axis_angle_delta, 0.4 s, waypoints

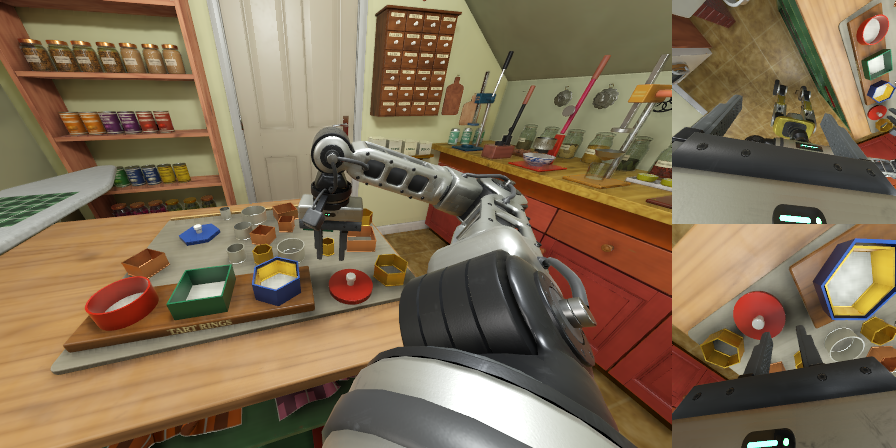R 286 -393 105, 5 -5 -100, 89 46 2, 34. L 366 170 456, 0 0 -100, 0 -100 0, 110. Base. Head -59 30. Camera 86 -78 386, 44 -75 -49, -86 -51 0

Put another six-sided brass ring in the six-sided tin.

right position: -7.5 -7.3 -1.7; rotation: 0.15 0.16 -0.98 14.6
left position: 0.0 0.0 0.0; rotation: 0.79 -0.61 -0.02 0.1
head: 0.1 0.0
